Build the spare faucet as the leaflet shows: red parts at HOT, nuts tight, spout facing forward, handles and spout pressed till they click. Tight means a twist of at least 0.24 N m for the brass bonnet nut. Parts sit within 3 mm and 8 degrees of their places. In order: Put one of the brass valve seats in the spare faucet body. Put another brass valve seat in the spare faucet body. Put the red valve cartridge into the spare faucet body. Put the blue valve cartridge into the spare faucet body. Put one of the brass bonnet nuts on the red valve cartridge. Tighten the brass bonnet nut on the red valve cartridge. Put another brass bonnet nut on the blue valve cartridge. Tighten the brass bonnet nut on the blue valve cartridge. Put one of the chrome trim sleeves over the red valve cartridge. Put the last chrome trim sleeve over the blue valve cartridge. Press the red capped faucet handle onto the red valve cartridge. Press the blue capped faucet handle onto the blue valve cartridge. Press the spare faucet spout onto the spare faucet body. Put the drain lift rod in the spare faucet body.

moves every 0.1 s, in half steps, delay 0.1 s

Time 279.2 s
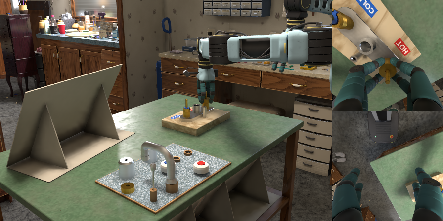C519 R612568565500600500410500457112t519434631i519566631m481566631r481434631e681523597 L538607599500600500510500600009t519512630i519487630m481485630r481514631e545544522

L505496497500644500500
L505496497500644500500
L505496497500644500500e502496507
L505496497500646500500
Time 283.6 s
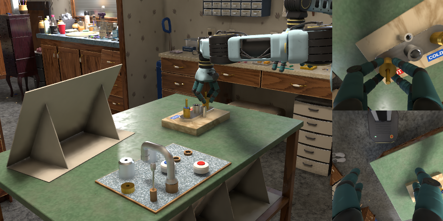C519 R612567565500600500410500457112t519434631i519566631m481566631r481434631e681523597 L538608599500600500407500463015t519516630i519485629m481485630r481514629e545544522

Lt500482491i500527486m500528485r500473486
Lt500481490i500528485m500528484r500471484
L502498499500506500500t500484493i500523488m500524487r500475487
L504498499500544500500i500524487m500524486r500475486
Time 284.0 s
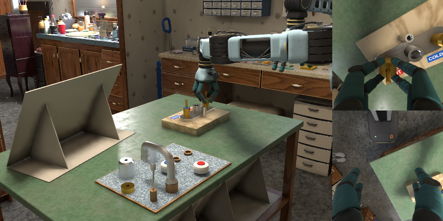C519 R612568565500600500410500457112t519434631i519566631m481566631r481434631e681523597 L538608599500600500408500462011t519514629i519487629m481488629r481513629e545544523

L505498497500586500500t499485493m500525486
L505498497500616500500i500525486m500525485r500474485
L505498497500628500500t499482491i500529483m500528483r500470482
L503498497500630500500t499479489i500532480m500531479r500467479
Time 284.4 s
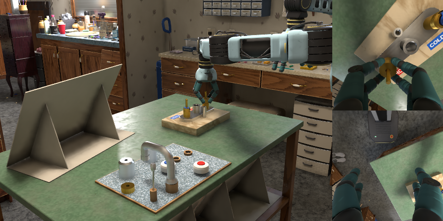C519 R612567565500600500410500457112t519434631i519566631m481566631r481434631e681523597 L538608599500600500400500502011t520514629i519487629m481488629r481513629e545544522

L503498497500630500500i500533479m500532479r500467478
L503498497500630500500t499479489
L503498497500630500500i500532479
L502498499500630500500
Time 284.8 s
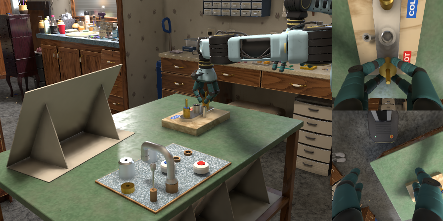C519 R612567565500600500410500457112t519434631i519566631m481566631r481434631e681523597 L538608599500600500432500573010t520514629i519487629m481489629r481512629e545544522

L502496499500630500500
L502496499500630500500
L502498499500626500500
L502496499502608500500
